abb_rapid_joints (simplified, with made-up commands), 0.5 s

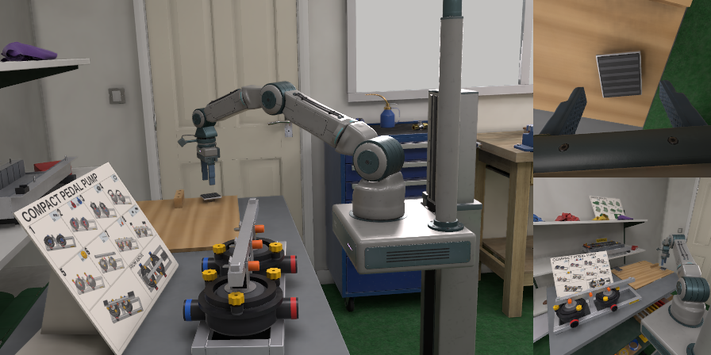R joints 44 60 -1 49 1 71 -63, 555 -483 955, 0 0 -100, 31 -95 0, 79. Torso joints 545. Base. Camera 465 1494 1399, -6 -97 -22, -100 7 -4
MoveAbsJ [43.7,59.6,-1.5,49.2,1.3,71.0,-62.7], v10, fine, tool0;
g_MoveTo 79.3;
Set_torso [545.2];
Set_base [0.0,0.0,0.0];

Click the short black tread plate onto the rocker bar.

MoveAbsJ [43.7,60.4,-1.4,51.1,1.3,68.2,-62.7], v20, fine, tool0;
